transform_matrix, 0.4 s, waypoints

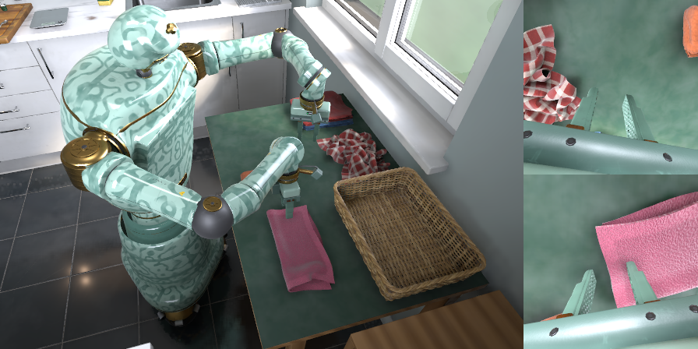R 525 -14 16, 8 -12 -99, 51 -85 14, 44. L 527 194 133, -1 1 -100, -99 -16 0, 36. Base. Camera 677 -641 840, -24 65 -72, 94 33 -2
right matrix: 0.859 0.506 0.076 0.525 0.511 -0.851 -0.119 -0.014 0.004 0.141 -0.990 0.016; gripper: 0.044
left matrix: 0.158 -0.987 -0.005 0.527 -0.987 -0.158 0.007 0.194 -0.008 0.004 -1.000 0.133; gripper: 0.036
base: 0.000 0.000 0.000

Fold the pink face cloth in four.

right matrix: 0.859 0.506 0.077 0.528 0.512 -0.850 -0.125 -0.020 0.002 0.147 -0.989 0.013; gripper: 0.022
left matrix: 0.158 -0.987 -0.006 0.527 -0.987 -0.158 0.007 0.194 -0.008 0.005 -1.000 0.132
